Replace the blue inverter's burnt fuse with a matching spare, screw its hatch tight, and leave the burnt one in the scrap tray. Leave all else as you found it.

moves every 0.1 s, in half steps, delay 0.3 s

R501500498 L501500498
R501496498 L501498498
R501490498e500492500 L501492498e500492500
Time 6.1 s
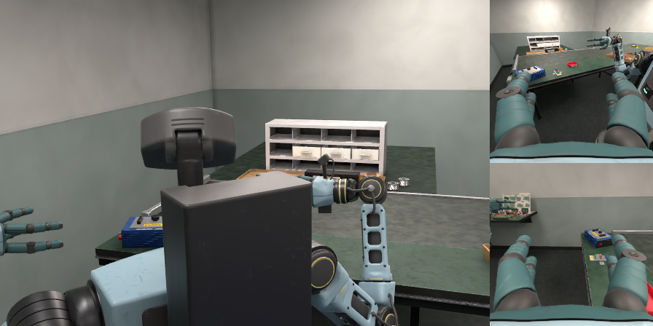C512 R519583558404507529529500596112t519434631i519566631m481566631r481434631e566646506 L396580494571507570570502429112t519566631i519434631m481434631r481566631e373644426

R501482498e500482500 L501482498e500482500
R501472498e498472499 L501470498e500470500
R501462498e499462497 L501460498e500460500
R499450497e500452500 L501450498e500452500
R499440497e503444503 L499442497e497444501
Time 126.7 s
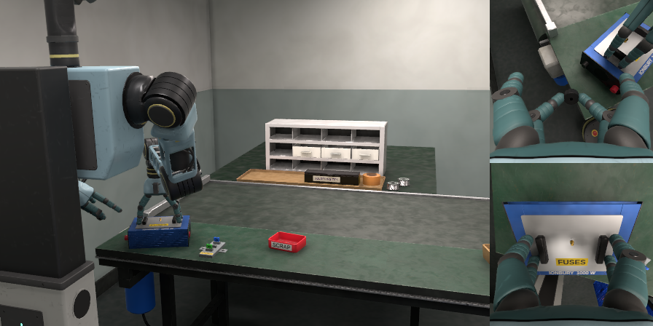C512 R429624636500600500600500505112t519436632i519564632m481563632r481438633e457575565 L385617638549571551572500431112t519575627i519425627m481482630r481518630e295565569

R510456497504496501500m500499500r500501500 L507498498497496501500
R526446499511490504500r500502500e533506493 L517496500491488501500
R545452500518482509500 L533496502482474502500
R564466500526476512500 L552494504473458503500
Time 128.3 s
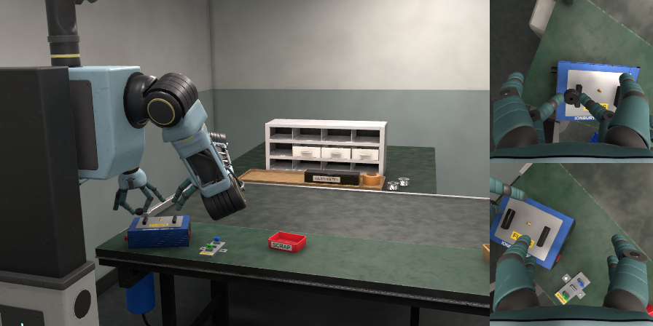C512 R461612639470588538586507550112t519434631i519566631m481567631r481434631e485581544 L414616642507597524598489516112t519575627i519425627m481482630r481518630e354586582

R559492503526476512500 L529498502483476500500
R544492501521482508500
R528494500513488505500 L503498499498494499500
hold
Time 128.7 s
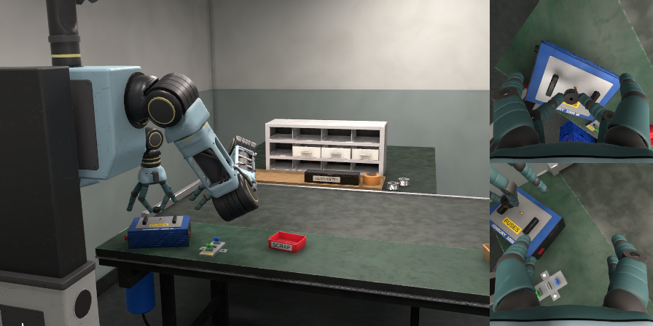C512 R473610640456577546575504566112t519434631i519566631m481567631r481434631e492580539 L426616643500600503588498547112t519575627i519425627m481482630r481518630e372578589

hold
hold
hold
hold
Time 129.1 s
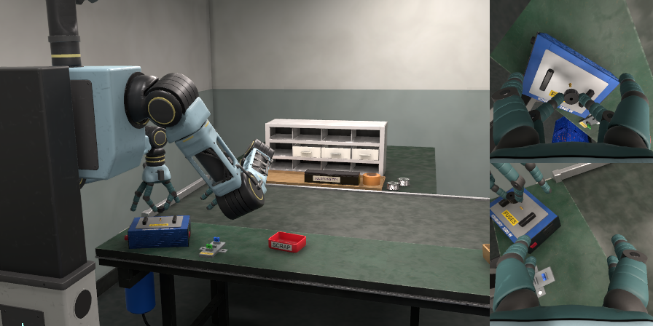C512 R479609640449571548569500573112t519434631i519566631m481567631r481434631e494578538 L428616643500600500585500553112t519575627i519425627m481482630r481518630e375576590

hold
hold
R494498498 L496500500
L493500502
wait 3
R498500499
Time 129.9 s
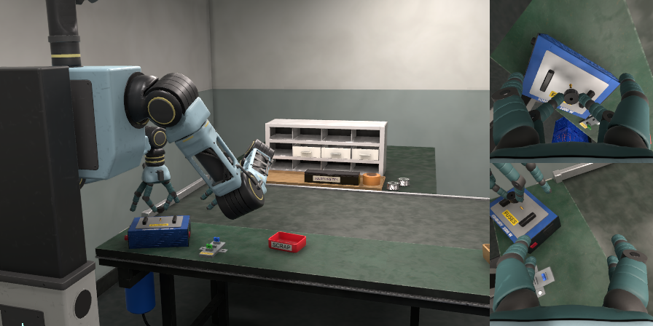C512 R479609640448571548569500573112t519434631i519566631m481567631r481434631e494579538 L427616643500600500585500553112t519575627i519425627m481482630r481518630e374576590

hold
L499502497
L499510497
L500518496
L500522496
L500518496
hold
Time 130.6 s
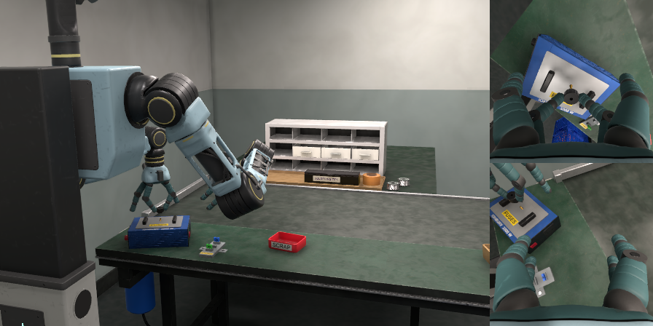C512 R479609640448571548569500573112t519434631i519566631m481567631r481434631e494579538 L427617643500600500585500553112t519575627i519425627m481482630r481518630e374577589

hold
hold
hold
hold
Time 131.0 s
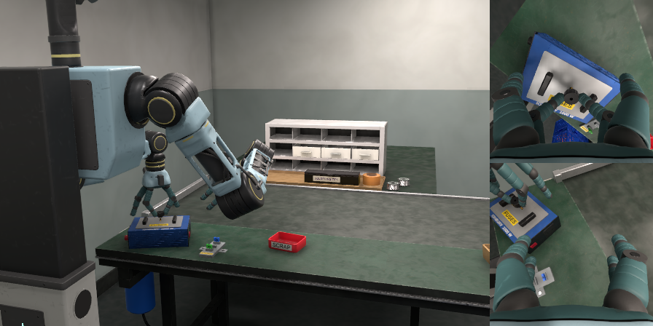C512 R479609640448571548569500573112t519434631i519566631m481567631r481434631e494579538 L427620643500600500585500552112t519575627i519425627m481482630r481518630e374577589

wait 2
L496502499
L496504500
L496508500
L496508499
L498510499
L499508497
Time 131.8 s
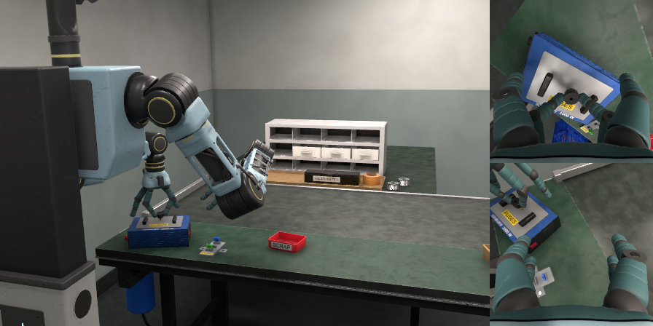C512 R479609640448571548569500573112t519434631i519566631m481567631r481434631e494579538 L427621643500600500585500553112t519575627i519425627m481482630r481518630e374577589

L498506499
hold
hold
L504500501500550500500
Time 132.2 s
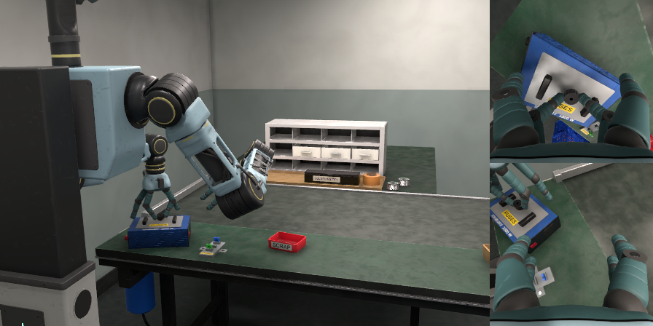C512 R479609640448571548569500573112t519434631i519566631m481567631r481434631e494579538 L427622643500600500585500553112t519575627i519425627m481482630r481518630e374577588

L512500502500600500500
L518500502500640500500
L522500499500652500500
L520500492501654498500e485480541
L519500490501654498500e482482538
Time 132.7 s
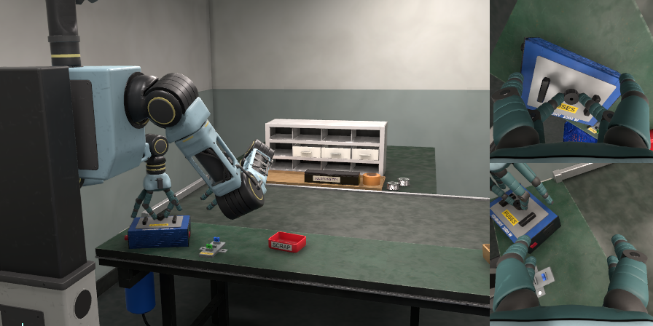C512 R479609640448571548569500573112t519434631i519566631m481567631r481434631e494579538 L428622643500600500594500533112t519575627i519425627m481482630r481518630e373577590

L516500485501654498500
L511500481500654500500
L508500477498656499500
L503500475498656499500
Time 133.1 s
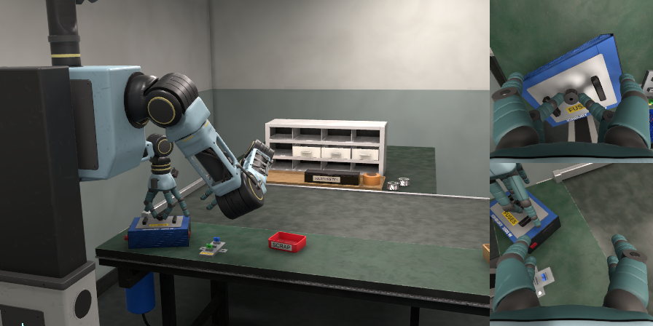C512 R479609640448571548569500573112t519434631i519566631m481567631r481434631e494578538 L432622643500600500586500448112t519575627i519425627m481482630r481518630e371574597

L498500476498656499500
L492500476498654499500
L487500476500654500500e468486529
L484500479498654499500e465482532
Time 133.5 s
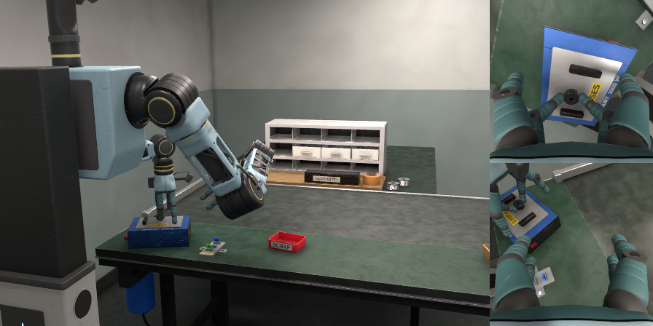C512 R479609640448571548569500573112t519434631i519566631m481567631r481434631e494579538 L434622640500600500513500401112t519575627i519425627m481482630r481518630e368572601

L478500483498654499500
L477500487498656499500
L475500493500656500500
L473500499500656500500
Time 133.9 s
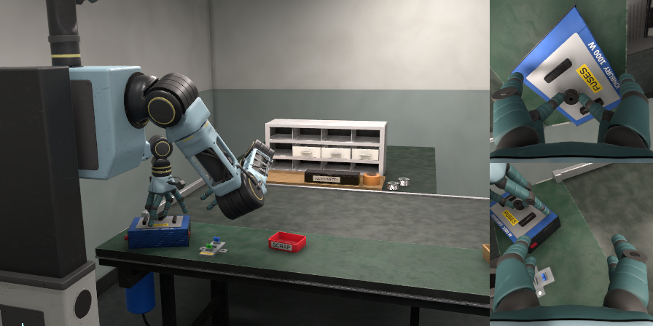C512 R479609640448571548569500573112t519434631i519566631m481567631r481434631e494579538 L433622636500600501432500427112t519575627i519425627m481482630r481518630e362570605

L475500504500654500500
L476500508499654502500
L479500511499654502500
L481500516499656502500
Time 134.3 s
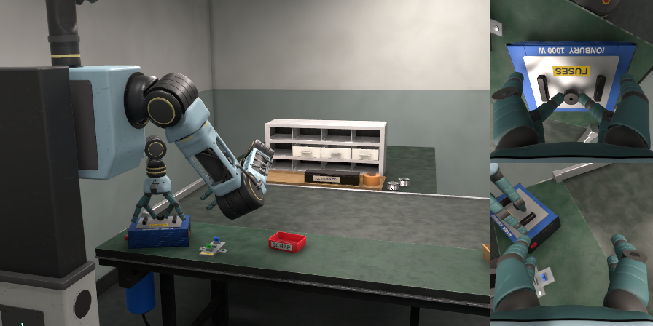C512 R479609640448571548569500573112t519434631i519566631m481567631r481434631e494579538 L429623635500600501400500508112t519575627i519425627m481482630r481518630e356567610

L487500519500656500500
L492500521500656500500
L496500522500654500500
L502500522500654500500
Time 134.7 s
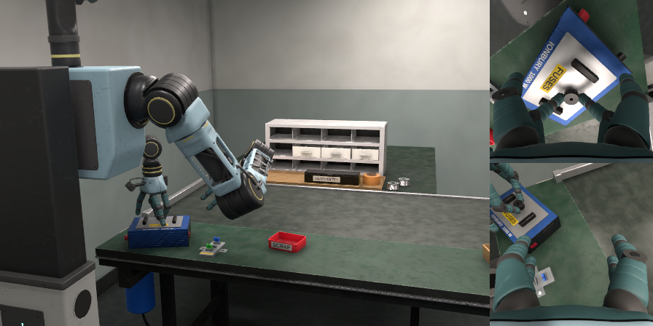C512 R479609640448571548569500573112t519434631i519566631m481567631r481434631e494579538 L426623637500600500443500582112t519575627i519425627m481482630r481518630e352562614

L508500520500656500500
L511500517502648501500
L508500512502606501500
L504500506502558501500
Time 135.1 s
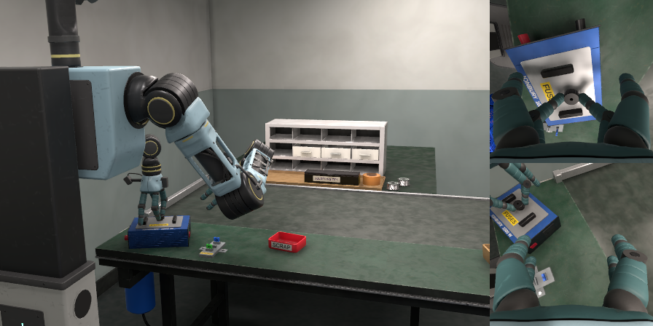C512 R479609640449571548569500573112t519434631i519566631m481567631r481434631e494579538 L425623640500600500528500596112t519575627i519425627m481482630r481518630e353557617

hold
hold
hold
hold
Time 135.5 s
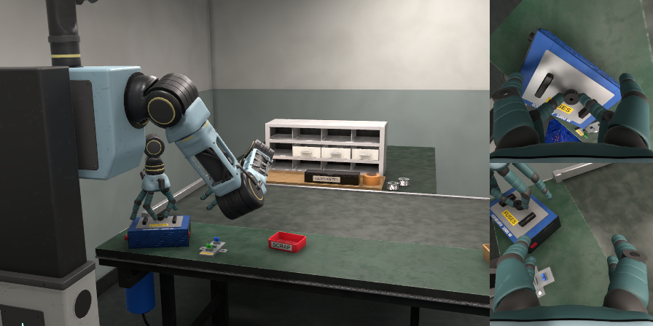C512 R479609640448571548569500573112t519434631i519566631m481567631r481434631e494579538 L427623643500600500582500558112t519575627i519425627m481482630r481518630e355554619

Lm500488500r500512500
Lm500489500r500511500
Lm500490499r500510499
Lm500491500r500509500
Lm500497501r500503501
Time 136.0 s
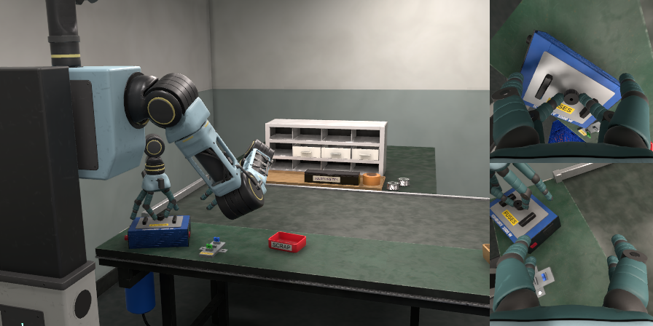C512 R479609640448571548569500573112t519434631i519566631m481567631r481434631e494579538 L427623643500600500583500556112t519575627i519425627m481479630r481521630e355554619

Lm500500502r500500502
Lr500498501
hold
Lm500501500
hold
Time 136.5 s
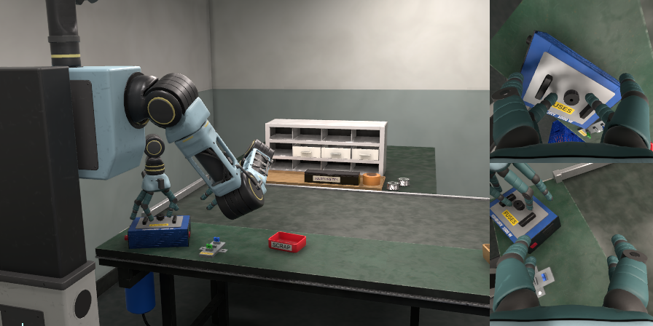C512 R479609640448571548569500573112t519434631i519566631m481567631r481434631e494579538 L427623643500600500583500556112t519575627i519425627m481471631r481529631e355554619

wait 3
L499498497
hold
hold
L495498492500450500500
L488496485500400500500
L486496480501362498500e481518493
L487498476501348498500
L492498476500346500500
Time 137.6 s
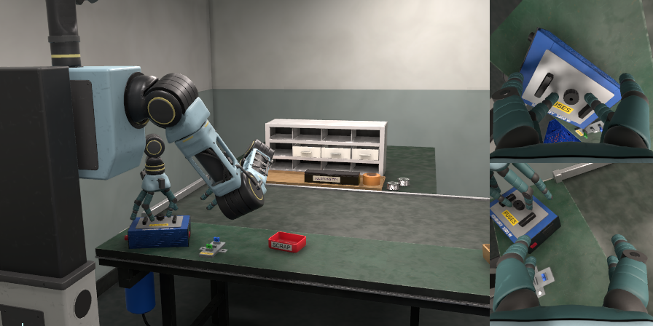C512 R479609640448571548569500573112t519434631i519566631m481567631r481434631e494579538 L427623642500600500575500566112t519575627i519425627m481472631r481529631e355554619

L497500473498344499500
L503498475498344499500
L509500476500344500500
L514500480500344500500
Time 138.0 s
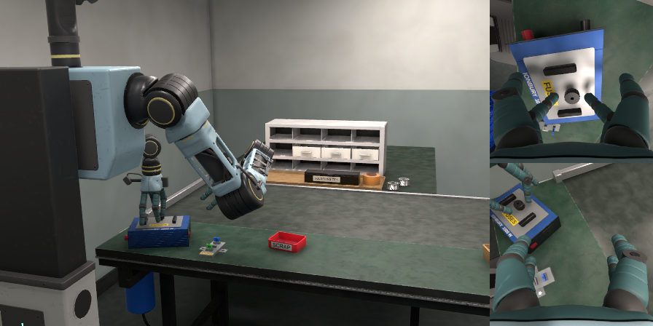C512 R479609640448571548569500573112t519434631i519566631m481567631r481434631e494579538 L425622639500600500500500600112t519575627i519425627m481472631r481529631e352557617

L519500484500344500500
L521500489500344500500
L522498493500344500500
L522498498500344500500
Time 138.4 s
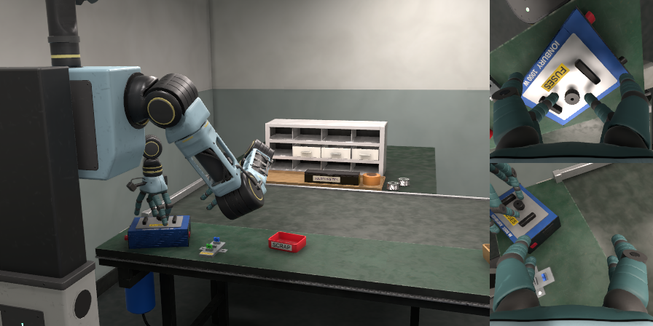C512 R479609640448571548569500573112t519434631i519566631m481567631r481434631e494579538 L427622635500600500422500562112t519575627i519425627m481472631r481529631e353563613

L522498504500344500500
L519500507500344500500e535514475
L517500513501344498500e534512476
L513500517503344499500e532510478
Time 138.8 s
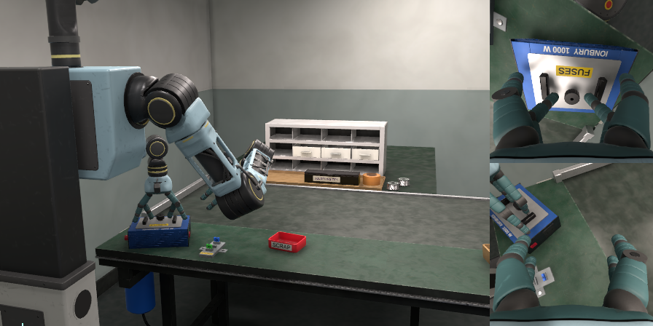C512 R479609640448571548569500573112t519434631i519566631m481567631r481434631e494579538 L431622634500600500403500478112t519575627i519425627m481472631r481529631e358568609

L509498521502344501500
L502498522500344500500
L498498523500344500500
L492500521502344501500
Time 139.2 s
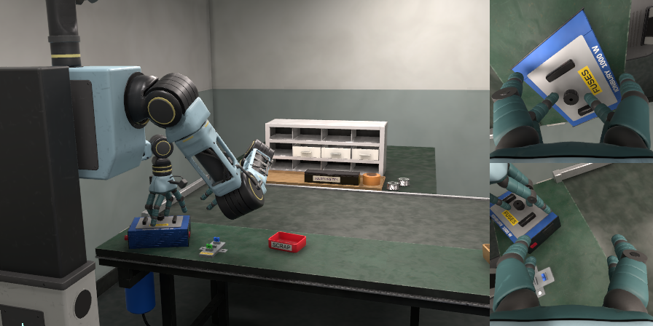C512 R479609640448571548569500573112t519434631i519566631m481567631r481434631e494579538 L434622637500600500457500410112t519575627i519425627m481472631r481529631e364570604

L488500521502344501500
L483500517502346501500
L480498514502346501500e511512476
L476500508502344501500
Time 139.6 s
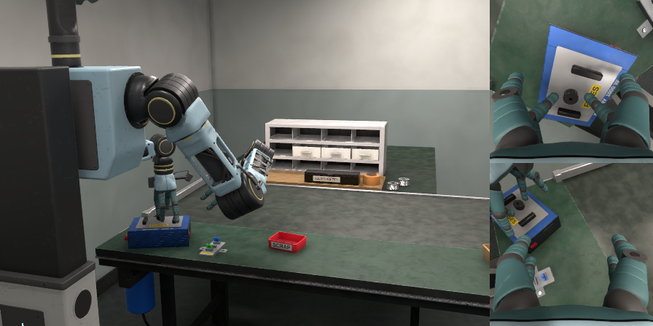C512 R479609640448571548569500573112t519434631i519566631m481567631r481434631e494579538 L434622641500600499544499410112t519575627i519425627m481472631r481529631e369572600

L475498506502344501500
L473500499500344500500
L474500495500352500500
L481500493500394500500
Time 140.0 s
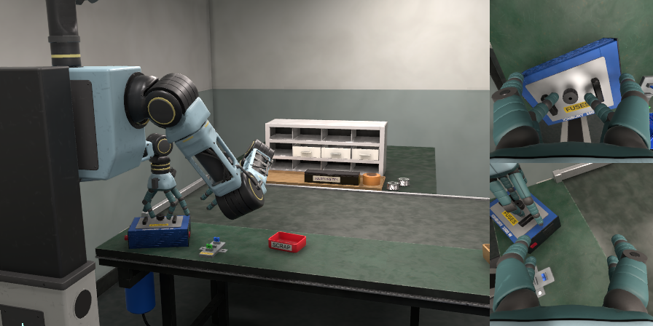C512 R479609640448571548569500573112t519434631i519566631m481567631r481434631e494579538 L431622643500600500597500478112t519575627i519425627m481472631r481529631e371574596

L489498496
L494498498501480503500
hold
hold
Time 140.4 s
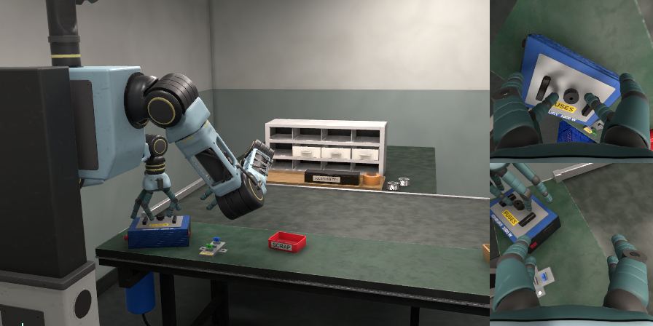C512 R479609640448571548569500573112t519434631i519566631m481567631r481434631e494579538 L427622643501600500586499551112t519575627i519425627m481472631r481529631e374577589

hold
Lm500510501r500490501
Lm500518495r500482495
Lm500518495r500482495
Lm500518494r500482494
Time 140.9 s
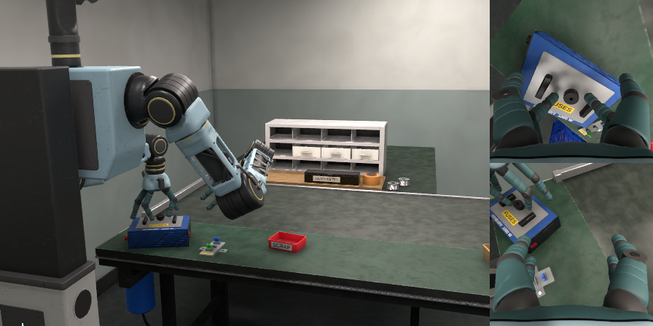C512 R479609640448571548569500573112t519434631i519566631m481567631r481434631e494579538 L427622643500600500583500555112t519575627i519425627m481472631r481529631e374577588

Lm500517493r500483493
hold
Lm500517493
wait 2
L506498500501550498500e490492522
L514498503501600498500
L520498503500640500500
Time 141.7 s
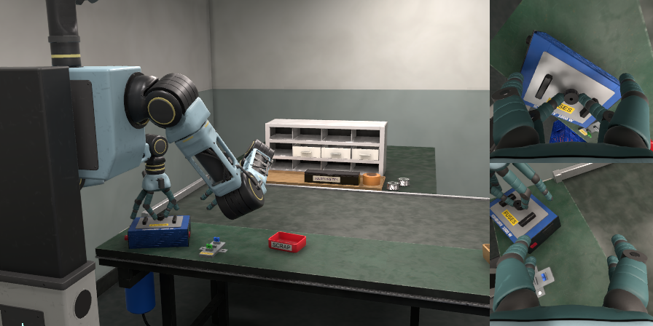C512 R479609640448571548569500573112t519434631i519566631m481567631r481434631e494579538 L427622643500600500584500555112t519575627i519425627m481482630r481518629e374577588

L522498499498652499500
L522498493498654499500
L521498489499656497500
L519498484501656498500e486484533
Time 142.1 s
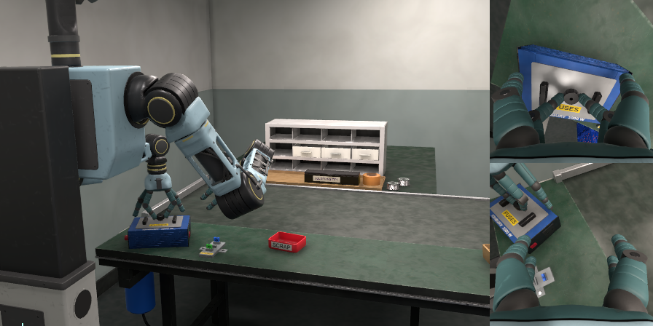C512 R479609640448571548569500573112t519434631i519566631m481567631r481434631e494578538 L429622643500600500599500515112t519575627i519425627m481482630r481518629e372576592

L514498480501656498500e482484532
L511498476500656500500e481486529
L505498474498654499500e480486527
L499498474498654499500
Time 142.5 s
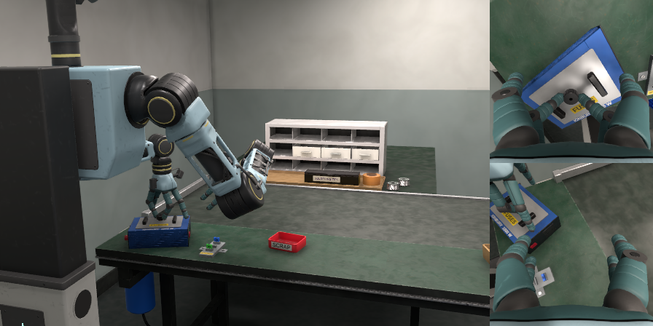C512 R479609640448571548569500573112t519434631i519566631m481567631r481434631e494579538 L433623642500600500574500432112t519575627i519425627m481482630r481517629e370573598

L494498475498654499500
L490498475498656499500
L485498477500656500500
L481498482500656500500
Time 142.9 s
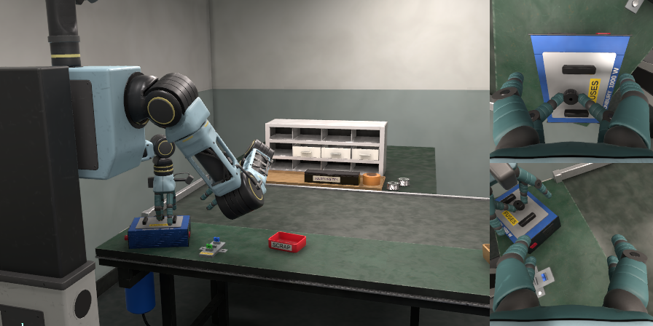C512 R479609640448571548569500573112t519434631i519566631m481567631r481434631e494579538 L434623639500600501493501400112t519575627i519425627m481482630r481517629e367571602

L478498485500656500500
L476498491499656502500
L476498495499656502500
L476498502499656502500
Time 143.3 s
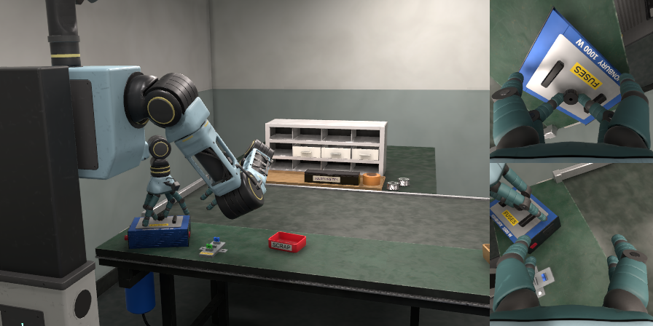C512 R479609640448571548569500573112t519434631i519566631m481567631r481434631e494579538 L432623635500600501418501443112t519575627i519425627m481482630r481517629e361569606

L476498506499656502500
L479498511500656500500
L481498516500656500500
L487498519500656500500
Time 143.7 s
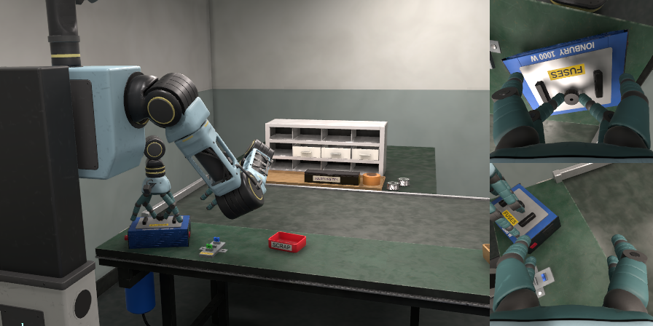C512 R479609640448571548569500573112t519434631i519566631m481567631r481434631e494579538 L428623635500600501404500528112t519575627i519425627m481483630r481518629e355566611

L492498521500656500500
L498498523500656500500
L502498522500656500500
L509498521502656501500
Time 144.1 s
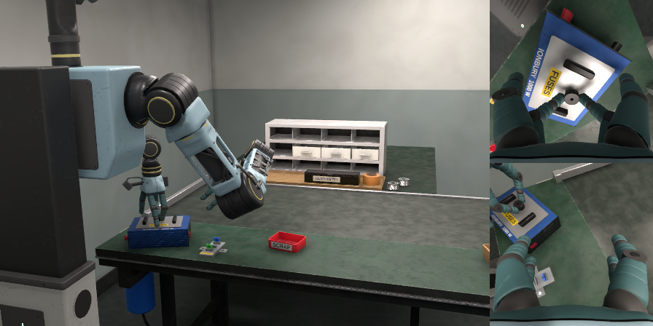C512 R479609640448571548569500573112t519434631i519566631m481567631r481434631e494579538 L425623637500600500462500593112t519575627i519425627m481483630r481519629e352561615

L513498517502648501500
L510498512502606501500
L506498507501558498500
hold
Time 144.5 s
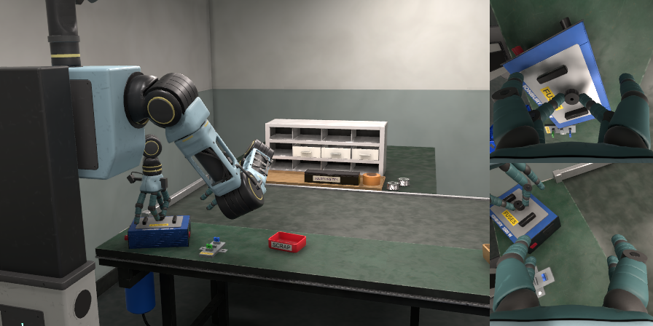C512 R479609640449571548569500573112t519434631i519566631m481567631r481434631e494579538 L426623641500600500548500588112t519575627i519425627m481483630r481519629e353556618

hold
L499498497500500500500
hold
hold
